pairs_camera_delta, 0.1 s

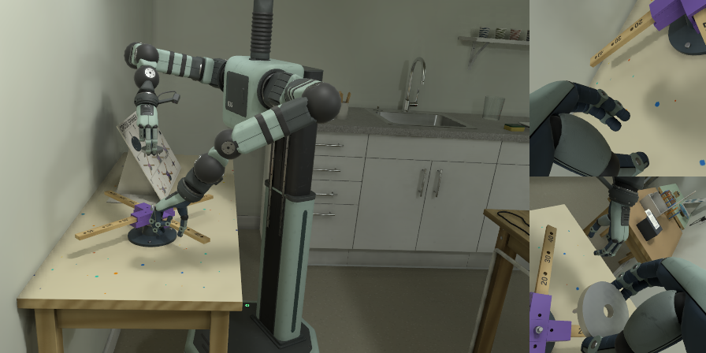R -312 -78 1304, -8 95 31, 22 32 -92, 51, tips 12 8 105, 20 72 105, 5 71 106, -9 36 47. L -229 133 1156, -6 95 31, 98 11 -15, 34, tips 12 -16 104, 20 -63 106, 5 -63 105, -8 -34 56. Base. Camera 620, 7 -95 -31

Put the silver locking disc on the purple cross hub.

R: position x=-4 y=+52 z=+17 rotation rx=-0.3 ry=-1.8 rz=-0.7 grip=-15 thumb thumb_x=+1 thumb_y=+19 thumb_z=-2 index index_x=-1 index_y=-10 index_z=+0 middle middle_x=+0 middle_y=-10 middle_z=-2 ring ring_x=+0 ring_y=+0 ring_z=+0 | L: position x=-1 y=-1 z=+1 rotation rx=-0.1 ry=+0.0 rz=-0.1 grip=+1 thumb thumb_x=+0 thumb_y=+0 thumb_z=+0 index index_x=+0 index_y=+0 index_z=+0 middle middle_x=+0 middle_y=+0 middle_z=+0 ring ring_x=+0 ring_y=+0 ring_z=-1 | base forward=+0 left=+0 turn_left=+0.0
